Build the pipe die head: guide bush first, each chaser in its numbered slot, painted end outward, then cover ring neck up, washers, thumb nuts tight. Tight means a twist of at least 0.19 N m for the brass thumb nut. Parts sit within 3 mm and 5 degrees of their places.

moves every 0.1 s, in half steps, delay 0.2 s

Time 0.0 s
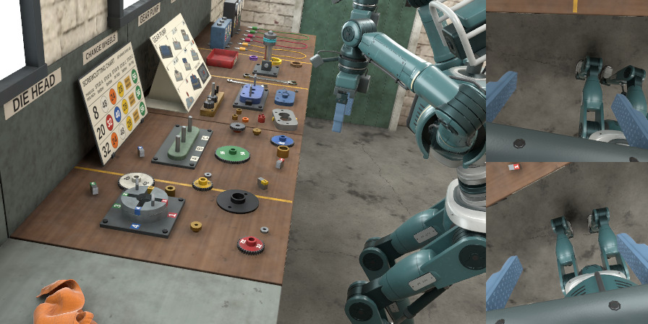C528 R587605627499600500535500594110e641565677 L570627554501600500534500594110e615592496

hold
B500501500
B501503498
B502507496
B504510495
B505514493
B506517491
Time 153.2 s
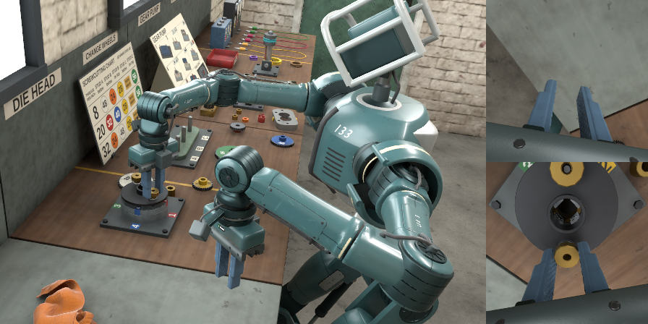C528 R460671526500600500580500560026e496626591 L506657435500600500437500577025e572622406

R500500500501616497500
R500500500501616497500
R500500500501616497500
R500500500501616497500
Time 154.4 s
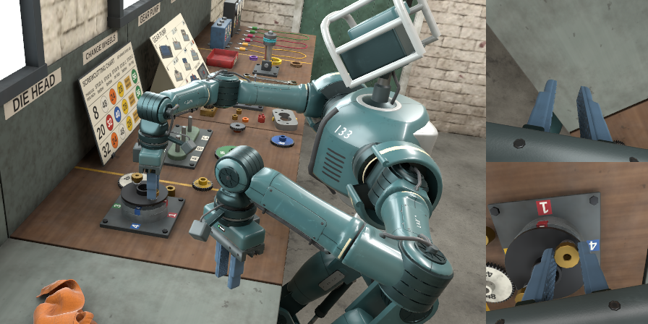C528 R460671526500600500476500403026e496627591 L506657435500600500437500577025e572622406

R500500500499618498500
R500500500500618500500
R500500500500616500500
R500500500500618500500
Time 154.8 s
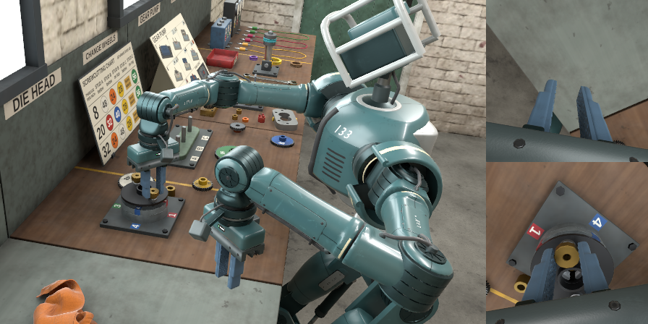C528 R460671526500600500413500452026e496627591 L506657435500600500437500577025e572622406

R500500500500612500500
R500500500499574498500
hold
hold
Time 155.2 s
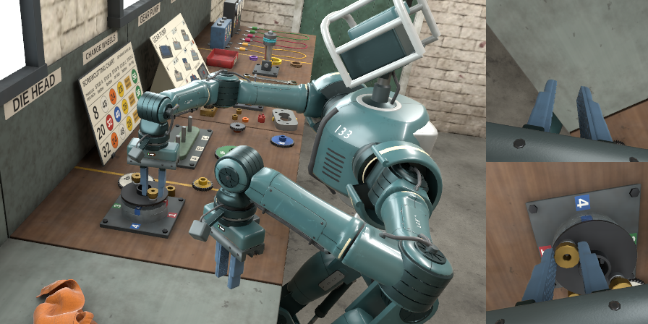C528 R460671526500600500402500519026e496627591 L506657435500600500437500577025e572622406

hold
R500500500500504500511
hold
hold
hold
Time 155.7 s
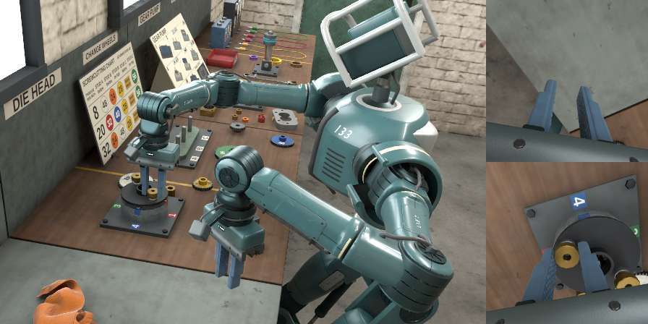C528 R460671526500600500402500522034e496627591 L506657435500600500437500577025e572622406

hold
hold
R502500499500456500495
R500500500500410500500
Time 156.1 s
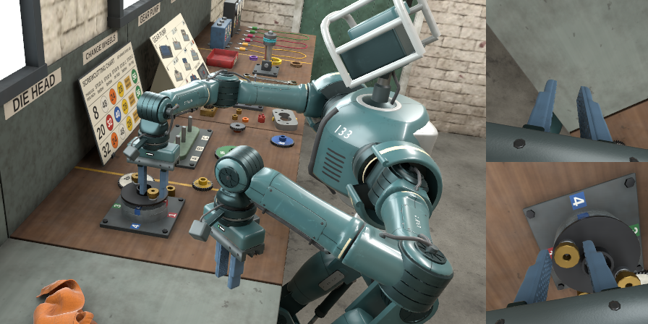C528 R460671526500600500403500523037e496627591 L506657435500600500437500577025e572622406

R500500500500386500500
R500500500500386500500
R500500500501386502500
R500500500499386503500
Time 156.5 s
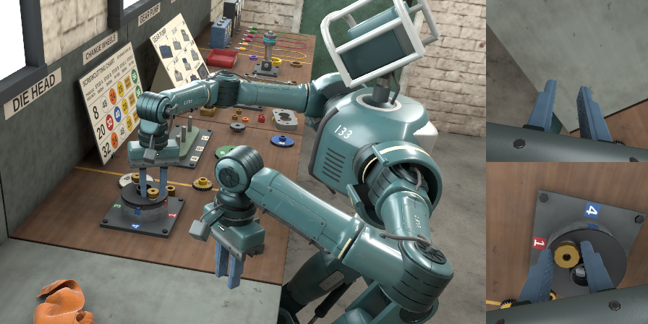C528 R460671526500600500407500462032e496627591 L506657435500600500437500577025e572622406

R500500500498386501500
R500500500500386500500
R500500500500386500500
R500500500498386501500
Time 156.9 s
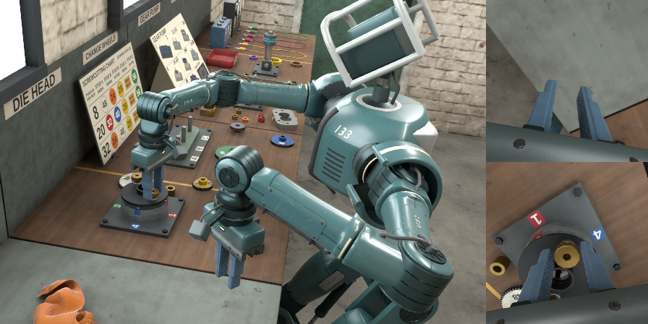C528 R460671526500600500474500403032e496627591 L506657435500600500437500577025e572622406

R500500500498386501500
R500500500501384502500
R500500500501386502500
R500500500500388500500
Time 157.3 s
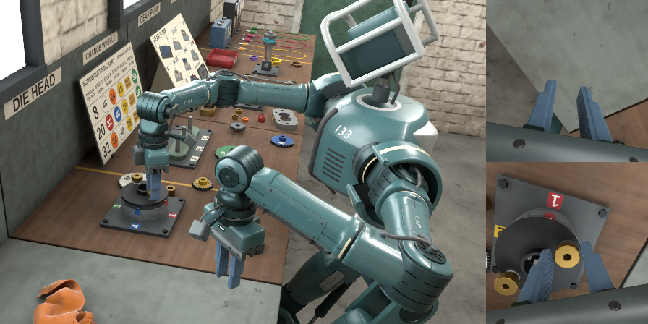C528 R460671526500600500553500415032e496627591 L506657435500600500437500577025e572622406

R500500500498386501500
R500500500498386501500
R500500500500384500500
R500500500500394500500
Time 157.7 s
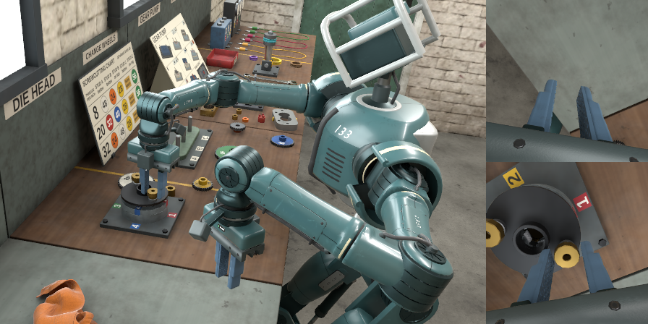C528 R460671526500600500598500481032e496626591 L506657435500600500437500577025e572622406

R500500500500432500500
R500500500500472500500
hold
hold
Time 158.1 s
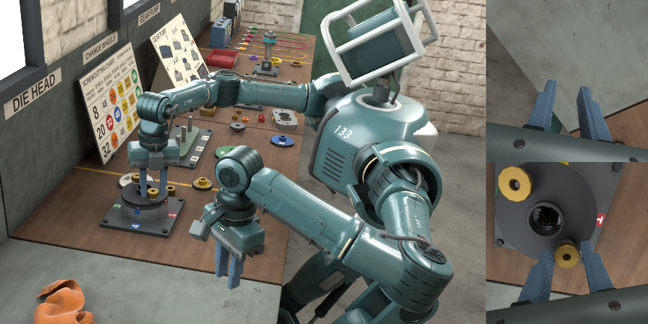C528 R460671526500600500595500532032e496626591 L506657435500600500437500577025e572622406

R500500500500502500468
hold
hold
hold
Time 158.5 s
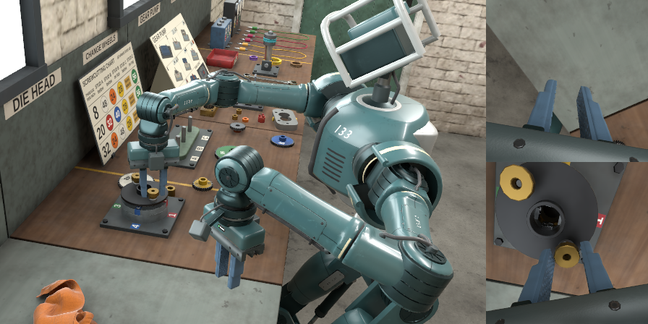C528 R460671526500600500595500531027e496626591 L506657435500600500437500577025e572622406

R500500500500508500500
R500500500500544500500
R500500500500586500500
R500500500500610500500
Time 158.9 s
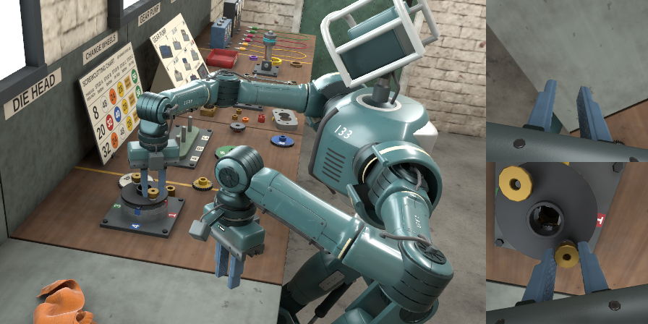C528 R460671526500600500598500521026e496626591 L506657435500600500437500577025e572622406

R500500500500608500500
R500500500500572500500
R500500500500534500500
hold
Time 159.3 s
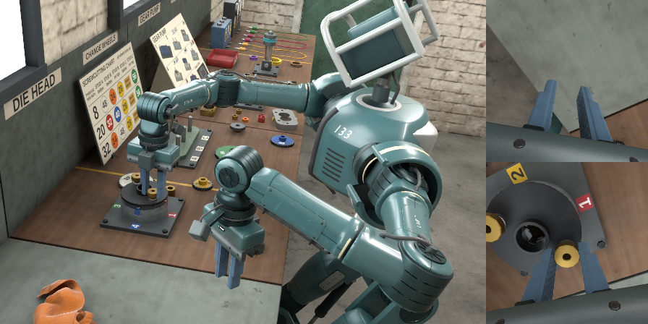C528 R460671526500600500592500461027e496626591 L506657435500600500437500577025e572622406

hold
R500500500500504500511
hold
hold
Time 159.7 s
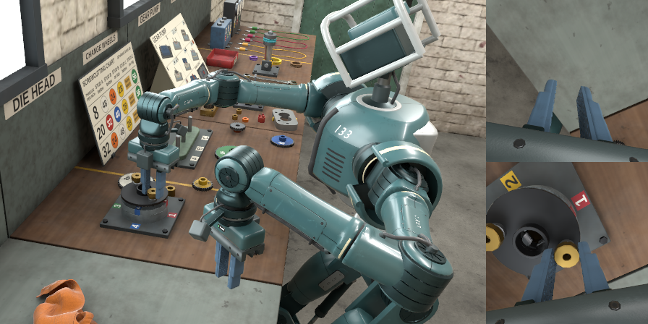C528 R460671526500600500589500455029e496626591 L506657435500600500437500577025e572622406

hold
hold
hold
R501476502
R505448504
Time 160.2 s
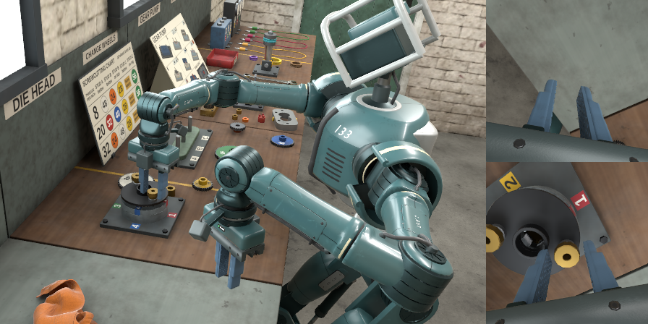C528 R460671526500600500589500454038e496626591 L506657435500600500437500577025e572622406

R517422520
R534416539
R552428561e510442576
R567450576e517442593
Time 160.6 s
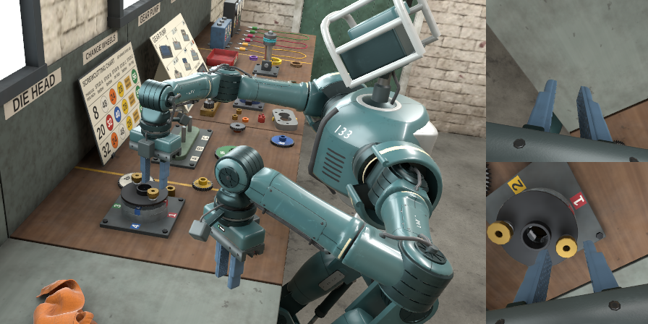C528 R462660528500600500589500454038e497620595 L506657435500600500437500577025e572622406

R571472580501500497500e520464594
R566486574e519492585
R552494556
R536498538
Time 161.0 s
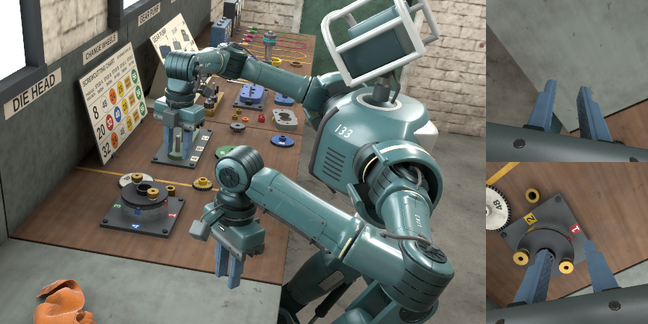C528 R476650543500600500589500454038e501612614 L506657435500600500437500577025e572622406

R518500518502500499500
hold
R500502500
hold
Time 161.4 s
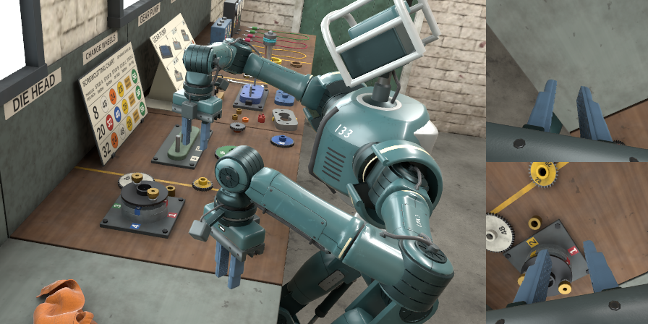C528 R482649550500600500589500454038e502612620 L506657435500600500437500577025e572622406

hold
hold
hold
hold
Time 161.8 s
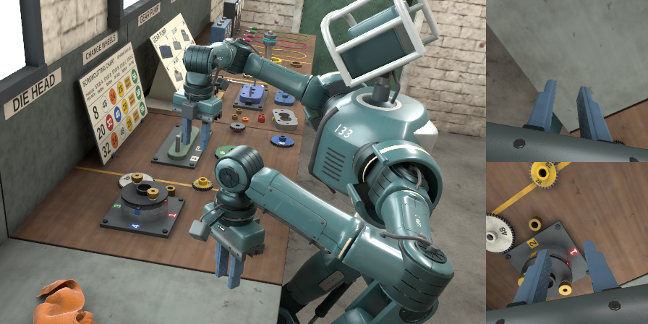C528 R482650550500600500589500454038e502612620 L506657435500600500437500577025e572622406

hold
hold
hold
hold
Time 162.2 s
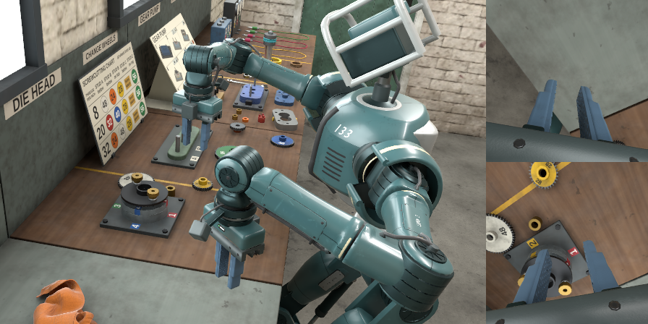C528 R482650550500600500589500454038e502612620 L506657435500600500437500577025e572622406

done
